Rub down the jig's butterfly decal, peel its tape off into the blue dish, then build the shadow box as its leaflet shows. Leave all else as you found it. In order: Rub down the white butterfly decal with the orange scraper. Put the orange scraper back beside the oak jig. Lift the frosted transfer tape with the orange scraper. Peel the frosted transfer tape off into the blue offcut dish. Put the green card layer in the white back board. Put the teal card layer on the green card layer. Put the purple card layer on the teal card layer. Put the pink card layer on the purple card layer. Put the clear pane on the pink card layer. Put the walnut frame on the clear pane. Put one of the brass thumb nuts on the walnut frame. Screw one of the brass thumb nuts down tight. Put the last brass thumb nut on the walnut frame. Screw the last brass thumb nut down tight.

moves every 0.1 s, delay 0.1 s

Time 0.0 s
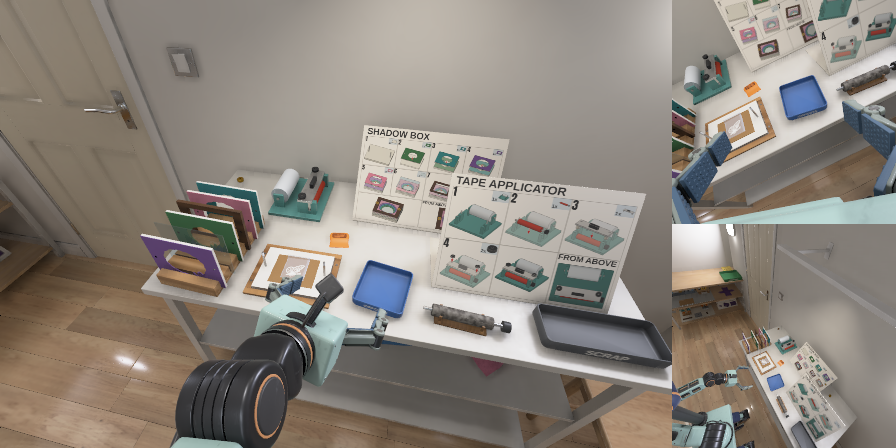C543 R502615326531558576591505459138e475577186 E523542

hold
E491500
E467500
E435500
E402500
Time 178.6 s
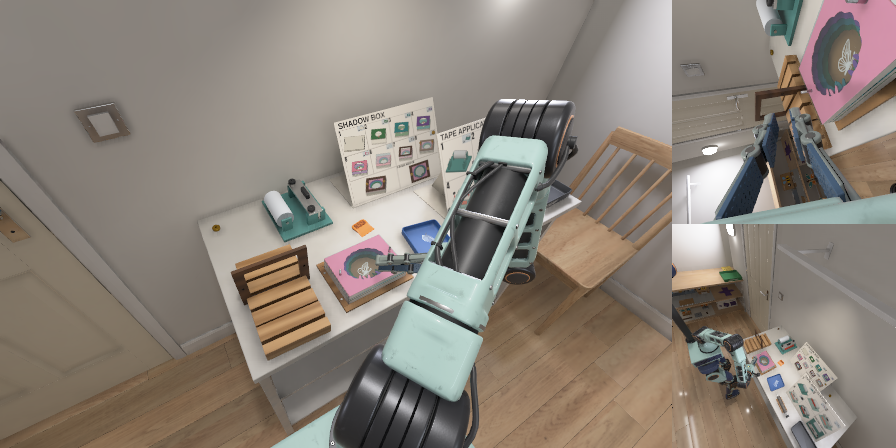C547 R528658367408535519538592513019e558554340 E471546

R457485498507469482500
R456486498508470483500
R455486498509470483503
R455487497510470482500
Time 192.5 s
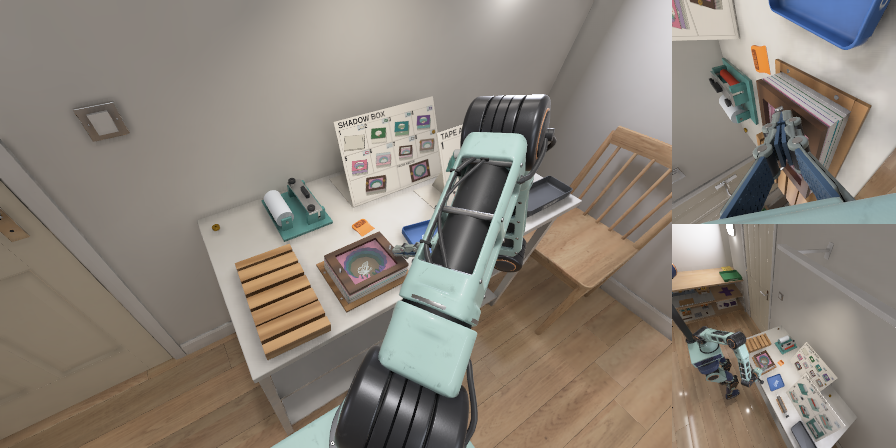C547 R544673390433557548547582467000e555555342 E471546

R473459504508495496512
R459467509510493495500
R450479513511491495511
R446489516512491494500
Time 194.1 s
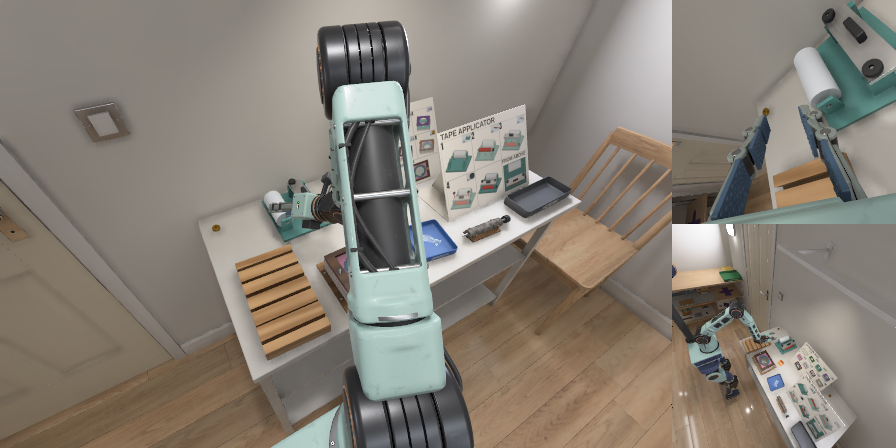C547 R459656410437556554577552537043e505537339 E471546

R447516512510497487500
R447520512510497487500
R447523511510496487500
R450525511510496487500
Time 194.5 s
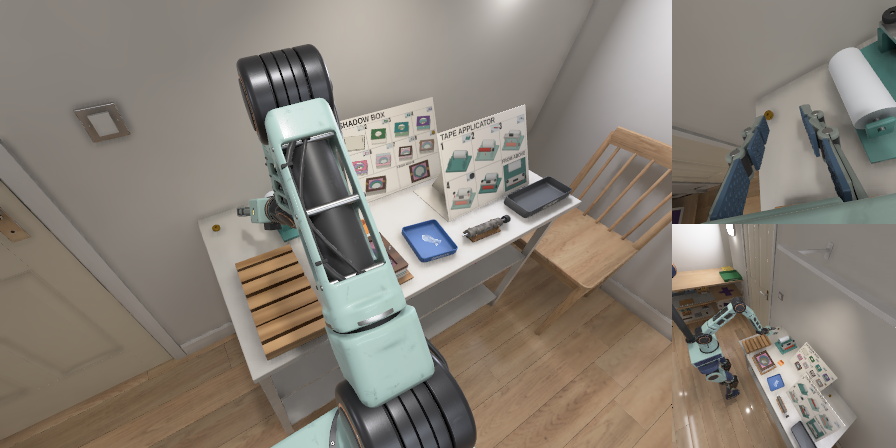C547 R434663415444559558582530549046e483543337 E471546

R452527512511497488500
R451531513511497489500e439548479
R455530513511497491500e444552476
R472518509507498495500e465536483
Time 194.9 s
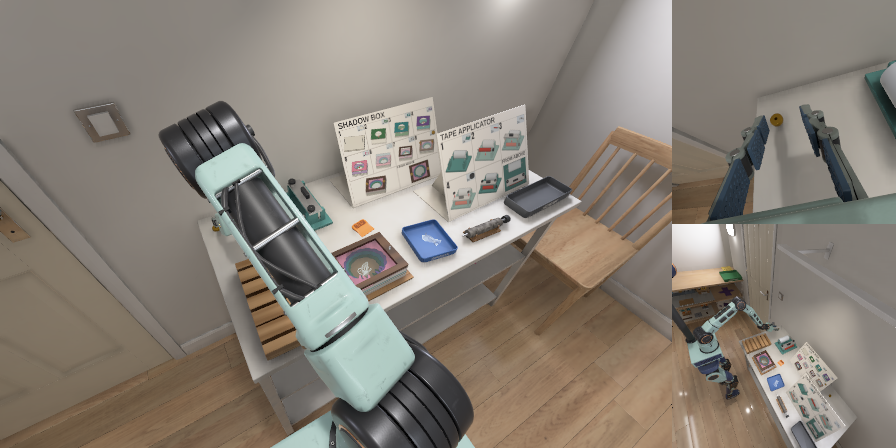C547 R413675420451560563582507557046e460559331 E471546

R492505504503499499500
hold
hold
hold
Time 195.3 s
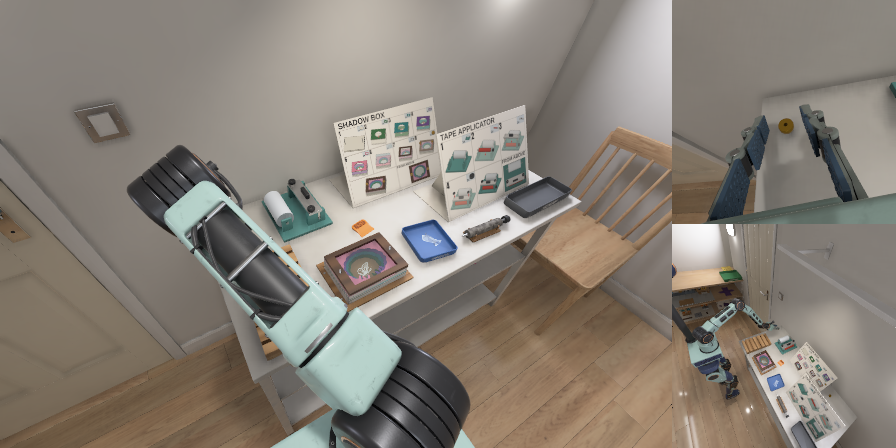C547 R406680422451558566581500559046e451569327 E471546

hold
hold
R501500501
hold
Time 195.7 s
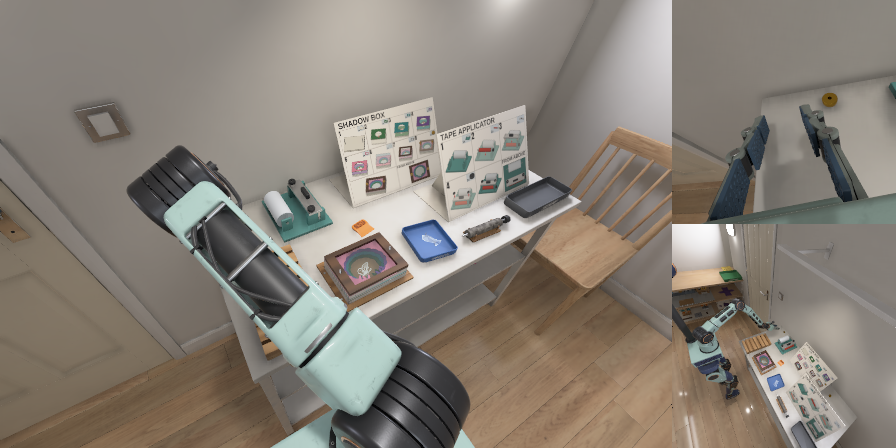C547 R406680422451557566581500559046e451569327 E471546

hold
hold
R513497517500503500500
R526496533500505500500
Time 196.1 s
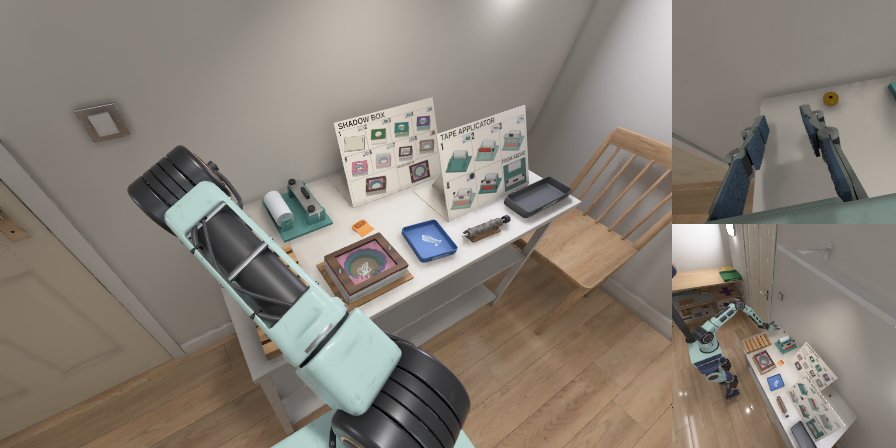C547 R406680423451557566581500559046e451569327 E471546

R532501540500506500500
R527507536500505500500
R516507522500503500500
hold
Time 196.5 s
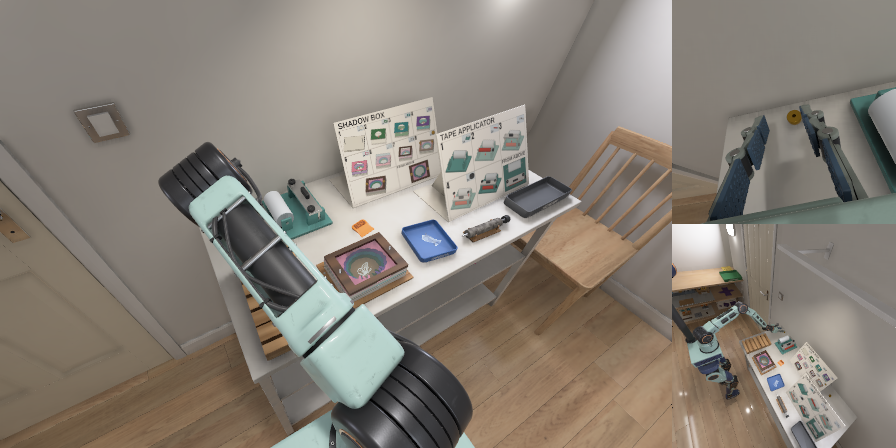C547 R417681438457557570585500553046e457573335 E471546

hold
hold
hold
hold
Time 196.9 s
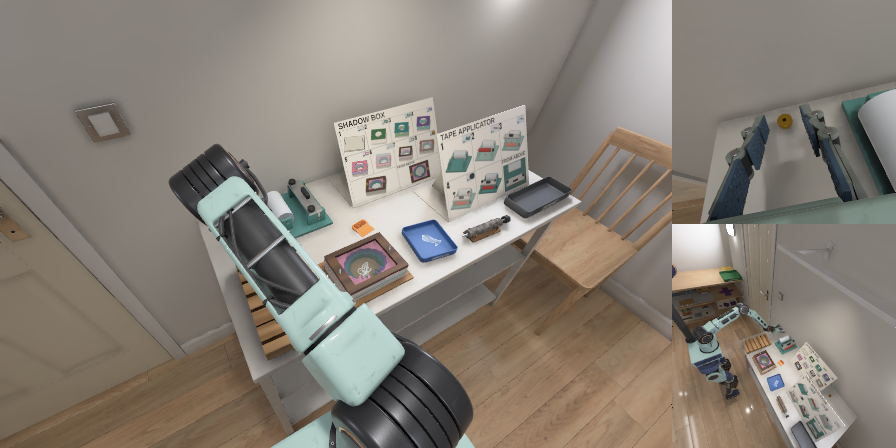C547 R419681440457557570585500552046e458574336 E471546

hold
hold
R499500500
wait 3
R495509505e501511504
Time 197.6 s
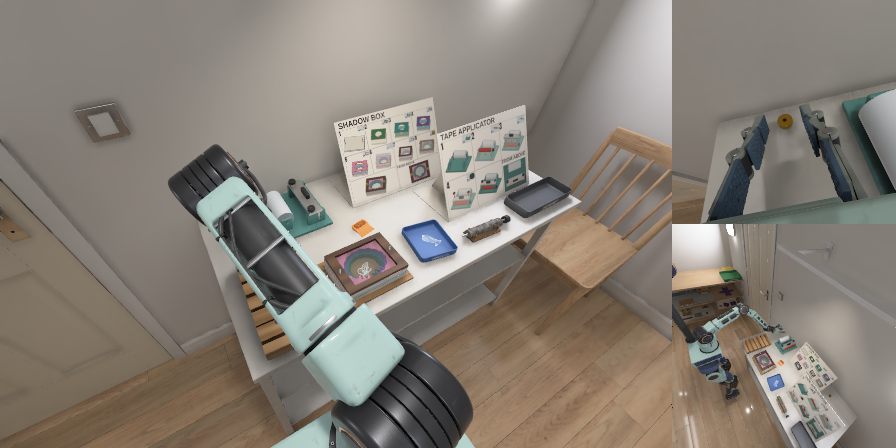C547 R419681440457557570586500552046e458574336 E471546

R490517510e501521506
R490519511e500524506
R491516509e500521504
R494514507e502517504
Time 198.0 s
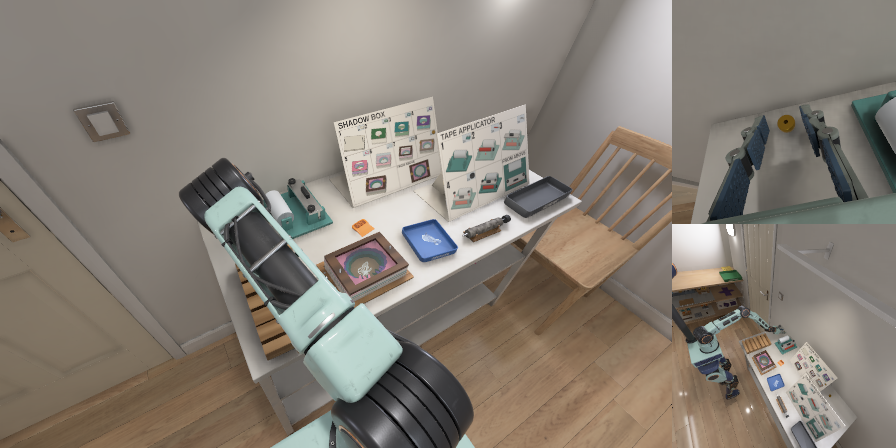C547 R415688443458557570586500552046e458581338 E471546

R496512505
R499507502
hold
R500501500
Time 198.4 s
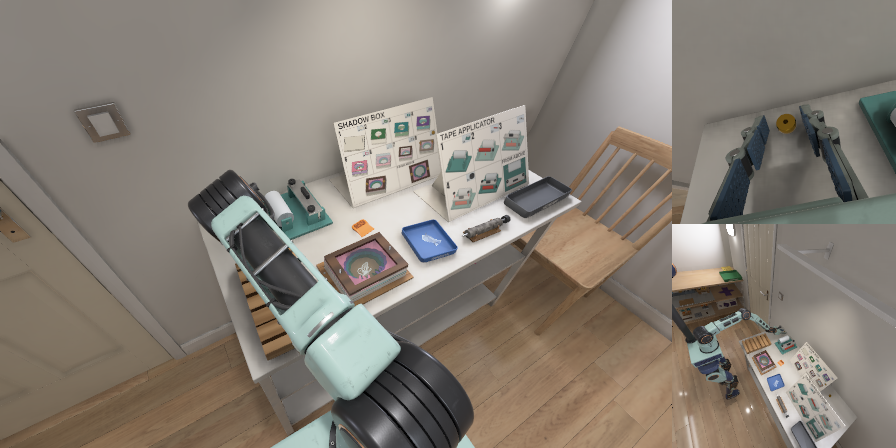C547 R413692445457557570586500552046e459587340 E471546

hold
R500501500500501500466
hold
hold
hold
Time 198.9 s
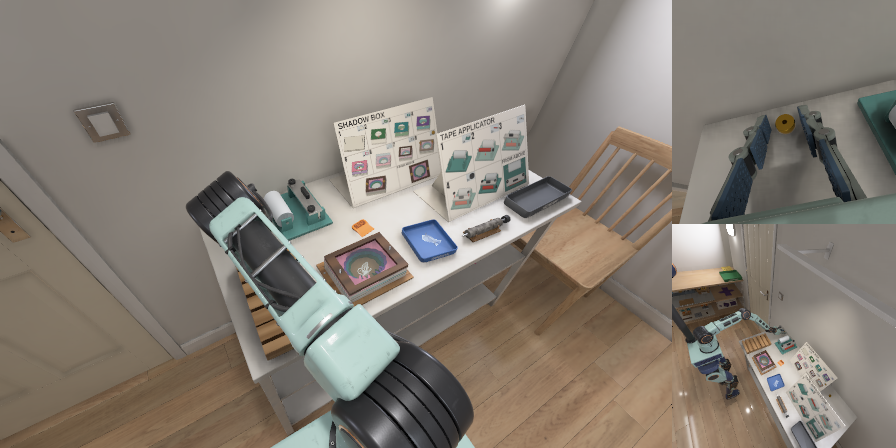C547 R413692446458557571586500551035e458587339 E471546

hold
hold
hold
hold
R500484499499499500500
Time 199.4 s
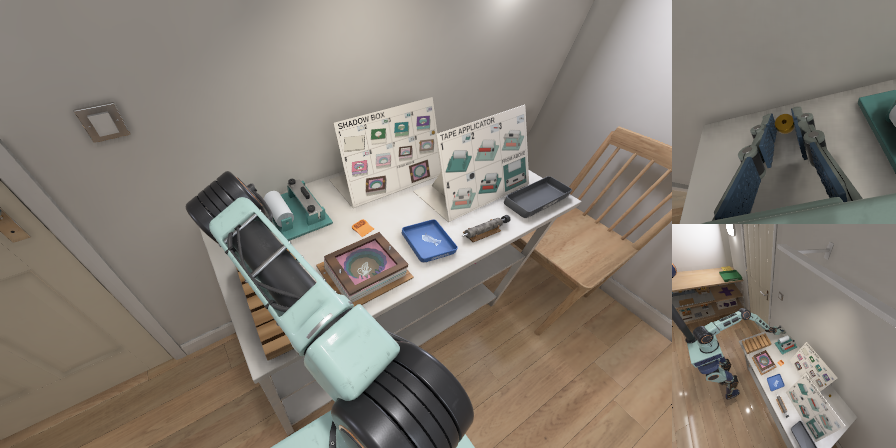C547 R413692445458557571586500551024e458587339 E471546

R502467497498498500500
R510455493497494500500
R520453487495490501500e545441514
R530457481495488502500e557442515
